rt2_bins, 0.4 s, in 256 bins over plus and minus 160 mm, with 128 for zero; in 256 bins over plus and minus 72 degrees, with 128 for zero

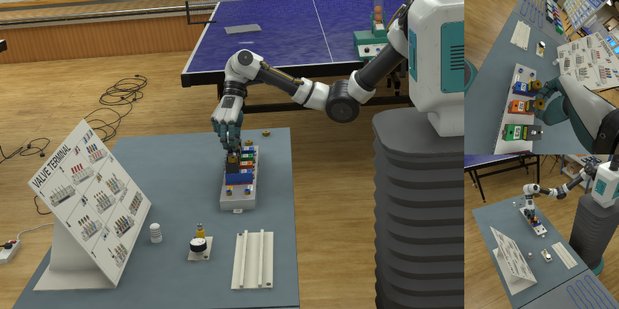R 523 -275 125, 1 0 -100, 35 94 0, 18, tips 13 31 124, 23 63 125, 5 63 125, -10 43 56, -22 42 51. Base. Camera 370 1517 795, 8 -93 -36, -99 -6 -9

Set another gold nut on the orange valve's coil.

0 129 128 122 128 128 128 248 128 128 128 128 128 128 128 128 128 128 128 128 128 128 128 128 128 128
